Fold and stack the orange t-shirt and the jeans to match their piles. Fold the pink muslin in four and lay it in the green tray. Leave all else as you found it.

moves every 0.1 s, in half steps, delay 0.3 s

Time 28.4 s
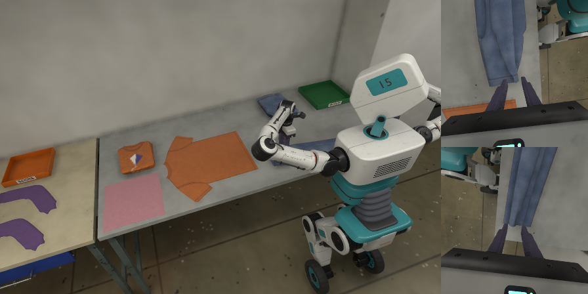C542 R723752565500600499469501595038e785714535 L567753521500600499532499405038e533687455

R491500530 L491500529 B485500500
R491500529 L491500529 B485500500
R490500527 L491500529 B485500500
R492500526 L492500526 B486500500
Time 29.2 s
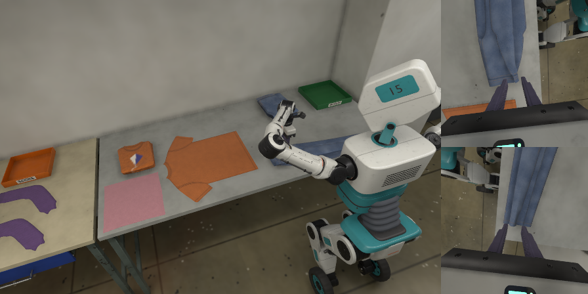C542 R723752565500600499469501595038e784710529 L567753521500600499532499405038e541681452

R497500510 L497500510 B495500499
L498500505 B497500500
R499500503
hold
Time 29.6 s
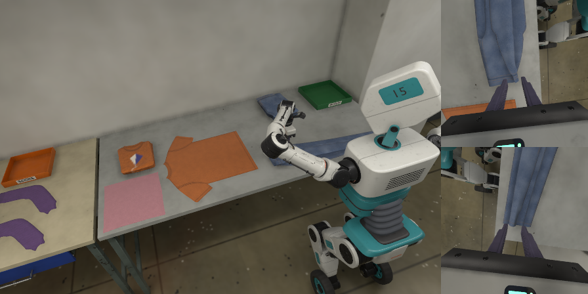C542 R723753565500600499469501595038e783709529 L567753521500600499532499405038e542680451

hold
hold
hold
hold
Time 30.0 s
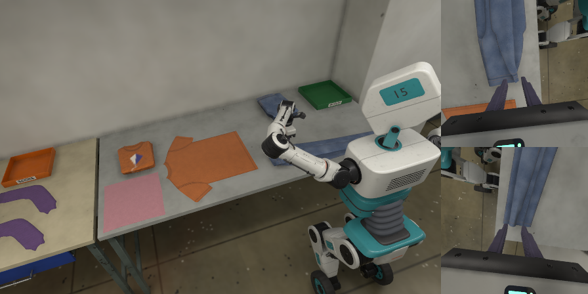C542 R723752565500600499469501595038e783709528 L567753521500600499532499405038e543680451

L495500498500498500500
L488498496501494497500
L483496493502490495500e495506480
L477496489502488493500e496506476
L474496486502486493500e492510471
L469498485503482490500e491516467
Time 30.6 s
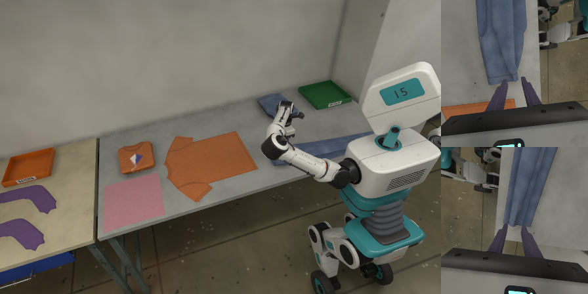C542 R723753565500600499469501595038e783709528 L564752520502600500536499407038e542681448

L466500482502480489500e491520461
L467502478504480486500e490526459
L469504477503478484500e487532456
L471508476504478480500e488538458
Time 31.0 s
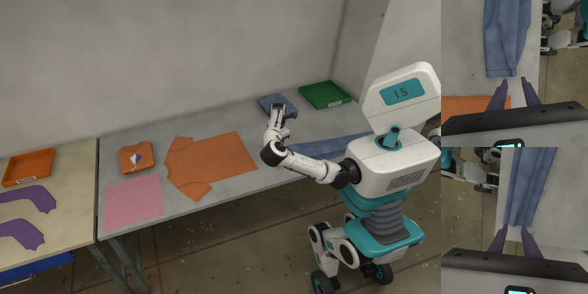C542 R723753565500600499469501595038e783709528 L558752517510600503548498412038e540684441

L473514477503478478500e488544458
L480518479504478475500e487552462
L488522483505480471500e488556464
L497528486504482469500e488562472
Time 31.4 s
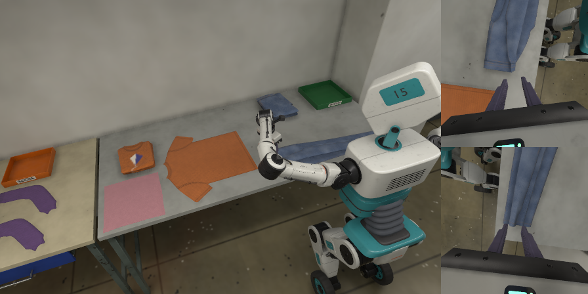C542 R723753565500600499469501595038e783709528 L551754512524597509561492421038e537693431

L506532494503486467500
L518534502503490465500
L529536509502494463500e489574504
L542534517502498463500e489580518
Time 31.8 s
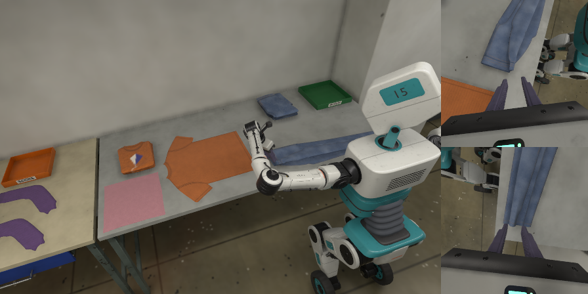C542 R723753565500600499469501595038e783709528 L551759509544588517568479429038e534708424

L553532526500504464500e489582529
L562528532498508465500e492576545
L572520538499514466500e495566559
L579516540498518471500e498558568
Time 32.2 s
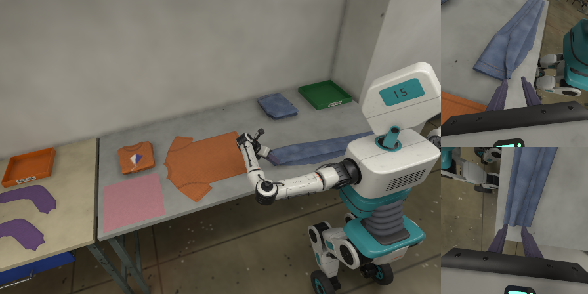C542 R723752565500600499469501595038e783709528 L557766512564574519562464430038e532720426

L586510540498522475500e501544576
L588504540497524478500e504532585
L586500536495526485500e508522590
L582500529493530492500e512508591
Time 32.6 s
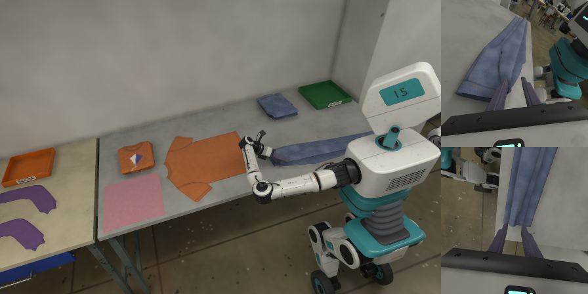C542 R723752565500600499469501595038e783709528 L576770521583555507540449424038e531738442

L573498521493530498500e515494592
L558500516491530505500e517482587
L544502510489530512500e520472584
L526504508490530520500e524460581
